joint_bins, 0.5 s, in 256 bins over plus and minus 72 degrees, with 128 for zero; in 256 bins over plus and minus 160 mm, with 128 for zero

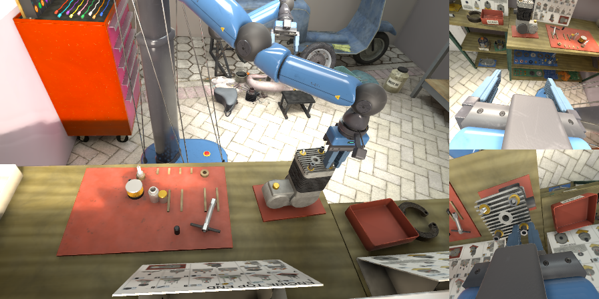R joints 10 60 32 0 -92 -130, 720 -332 237, 0 0 -100, 87 50 0, 19. L joints 30 -6 126 63 -111 -68, 408 190 277, 33 -77 -54, -92 -39 0, 94. Torso joints 775. Base. Camera 612 -946 803, -24 65 -72, 90 43 8

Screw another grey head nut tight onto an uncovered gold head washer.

128 127 129 128 127 138 0 128 128 128 128 128 128 255 128 128 128 128
